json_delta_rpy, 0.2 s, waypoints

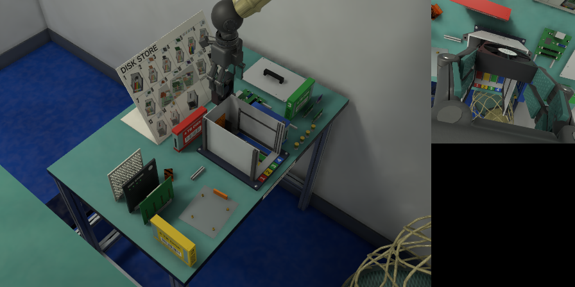R 768 -378 273, 0 -1 -100, -58 -82 1, 79. Base. Camera 699 627 1187, 6 -63 -77, -99 -10 0

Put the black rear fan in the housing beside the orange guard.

{"arm": {"position": {"x": -3.9, "y": 19.4, "z": -37.3}, "rotation": {"roll": 0.5, "pitch": 0.1, "yaw": 1.0}, "grip": 0.62}}
